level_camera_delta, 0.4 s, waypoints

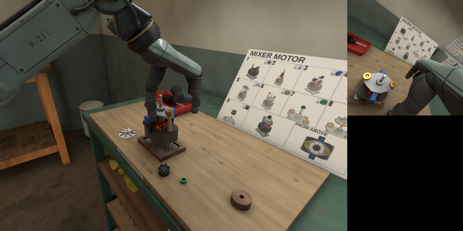R 5 184 413, 0 100 0, 94 0 35, 58, tips 20 3 149, 20 109 150, 8 52 90, -13 48 79. Camera 350, 1 43 90, 100 -2 0

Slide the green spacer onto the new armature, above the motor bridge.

R516539454500486499476t501517484i501483484m500500500r500500500
